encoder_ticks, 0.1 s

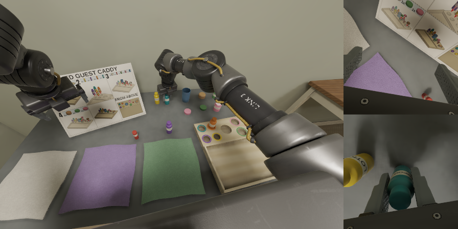R joints 94 -4 -121 37 -63 22 -56, 716 -100 41, 17 5 -98, 25 -97 0, 31. L joints 142 27 -125 131 -74 7 -142, 482 285 264, 40 28 -87, 57 -82 0, 110. Torso joints 663. Base. Head -11 49. Camera 127 -15 556, 65 -13 -75, -20 -98 0
3121,2001,667,2474,1327,2298,1413,31,3664,2352,629,3542,1200,2131,433,110,663,0,0,2048,1918,2602

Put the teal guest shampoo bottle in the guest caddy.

3128,2006,673,2486,1323,2293,1416,24,3664,2352,629,3542,1200,2131,434,110,663,0,0,2048,1918,2602
